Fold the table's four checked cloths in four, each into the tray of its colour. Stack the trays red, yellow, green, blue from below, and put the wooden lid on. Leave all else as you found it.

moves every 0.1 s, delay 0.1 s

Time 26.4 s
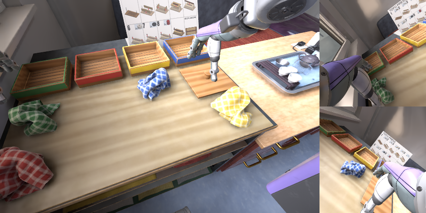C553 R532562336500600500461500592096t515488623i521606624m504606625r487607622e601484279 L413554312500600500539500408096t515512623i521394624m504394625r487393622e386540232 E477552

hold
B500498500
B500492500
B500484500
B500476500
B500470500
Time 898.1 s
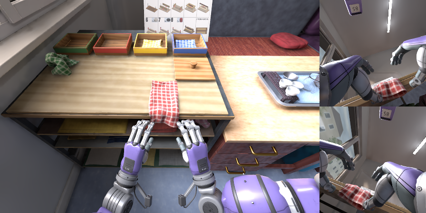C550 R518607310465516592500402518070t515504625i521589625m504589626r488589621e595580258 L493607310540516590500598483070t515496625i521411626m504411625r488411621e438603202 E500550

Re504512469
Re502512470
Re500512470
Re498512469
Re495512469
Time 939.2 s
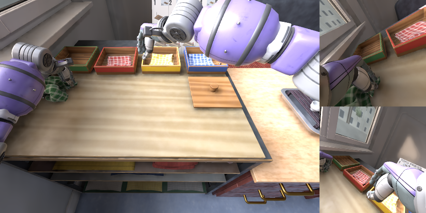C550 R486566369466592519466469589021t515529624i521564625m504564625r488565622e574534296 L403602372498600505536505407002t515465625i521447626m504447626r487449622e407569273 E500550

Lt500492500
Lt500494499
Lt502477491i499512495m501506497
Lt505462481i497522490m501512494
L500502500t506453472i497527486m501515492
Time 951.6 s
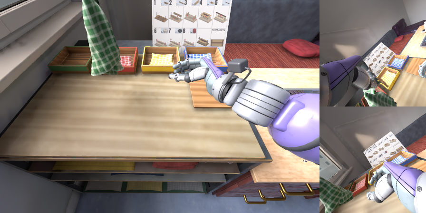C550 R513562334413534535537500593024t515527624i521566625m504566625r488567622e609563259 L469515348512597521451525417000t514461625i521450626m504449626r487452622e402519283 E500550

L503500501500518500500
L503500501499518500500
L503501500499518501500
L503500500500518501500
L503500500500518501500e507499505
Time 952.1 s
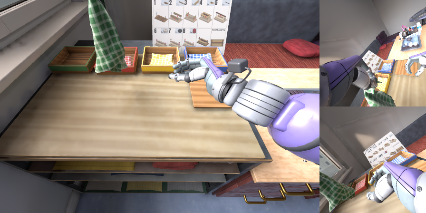C550 R513562334413534535537500593024t515527624i521566625m504566625r488567622e609563259 L471515348518597516426524437000t514461625i521450626m503448626r487452622e404522285 E500550

L503500500500517500500
L502500500500517500500
L502500500500518501500
L503500500500518501500
L504500500500518501500
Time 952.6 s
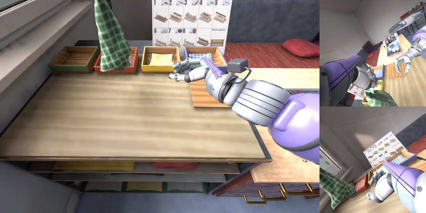C550 R513562334413534535537500593024t515527624i521566625m504566625r488567622e609563259 L472515348521597510410523463000t514460625i521450626m503448627r487452622e409521289 E500550

L503500500499518501500
L503500500499518501500t507456474m502516491
L503500500500517501500
L503500500500517501500
L503500500500517501500
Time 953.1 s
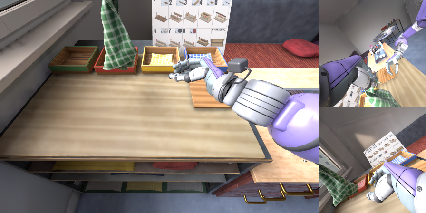C550 R512562334413534535537500593024t515527624i521566625m504566625r488567622e609563259 L474515348522598503403522490000t514460625i521450626m503448627r487452622e418519294 E500550

L503500500500514501500
L502500500500511501500
hold
hold
L500500500500500500500
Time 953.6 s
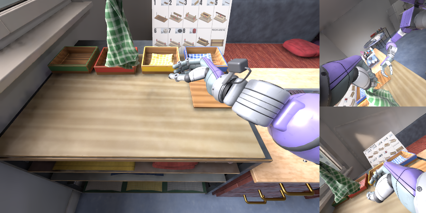C550 R512562334413534535537500593024t515527624i521566625m504566625r488567622e609563259 L475515347521598498403521511000t514459625i522449626m503448627r487452622e427514297 E500550

hold
hold
hold
hold
hold
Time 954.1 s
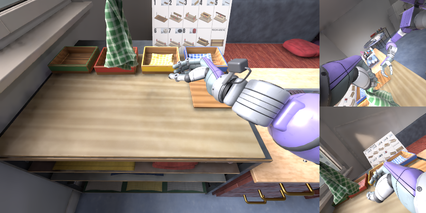C550 R512562334413534535537500593024t515527624i521566625m504566625r488567622e609563259 L475515347521598498403521512000t514459625i522449626m503448627r487452622e427514297 E500550

hold
hold
hold
hold
R496494505500499501500
R491489510500498503500
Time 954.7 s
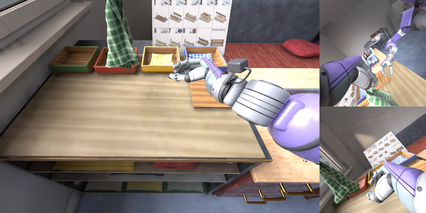C550 R513562334413534535537500593024t515527624i521566625m504566625r488567622e609563259 L475515347521598498403521511000t514459625i522449626m503448627r487452622e427514297 E500550

R484484516501497504500e489498519
R480483519502496505500
R477486518502496506500
R475491516502496506500
R472496514502496506500
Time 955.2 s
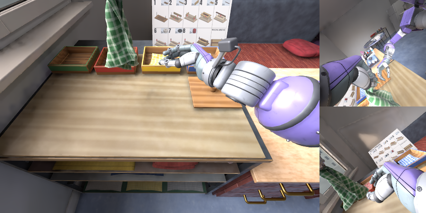C550 R504555342409527531532500595024t515527624i521566625m504566625r488567622e603563267 L475515347521598498403521511000t514459625i522449626m503448627r487452622e427514297 E500550

R471500511502496506500
R476504507501497505500e480511510
R482505505501498503500e485508507
R490503502e491504504 L500500500
R496501500500500501500
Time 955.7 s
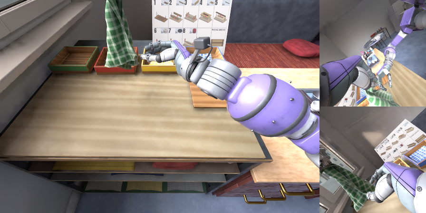C550 R492554347405518526526500597024t515527624i521566625m504566625r488567622e592568274 L475515347521598498403521511000t514459625i522449626m503448627r487452622e428514297 E500550

hold
hold
R498501501
R494501502
R490502503
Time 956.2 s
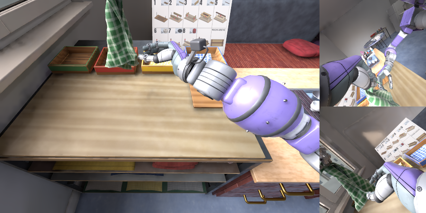C550 R490555347405517525526500597024t515527624i521566625m504566625r488567622e590569274 L475515348521598498403521511000t514459625i522449626m503448627r487452622e427514297 E500550

R487502503
R486503503
R486503504
R486503504500500499500
R486502503
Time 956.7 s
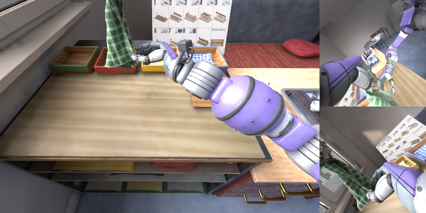C550 R484556349405517525526500597024t515527624i521566625m504566625r488567622e584572277 L475515348521598498403521511000t514459625i522449626m503448627r487452622e427514297 E500550

R489502503
R492501503
Re497499503
hold
hold
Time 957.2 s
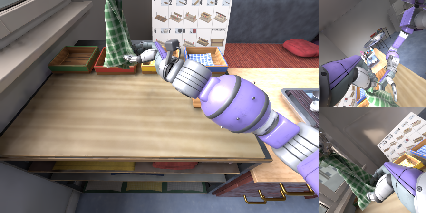C550 R479557350405518525525500597024t515527624i521566625m504566625r488567622e580573279 L475515348521598498403521511000t514459625i522449626m503448627r487452622e427514297 E500550

hold
hold
hold
hold
hold
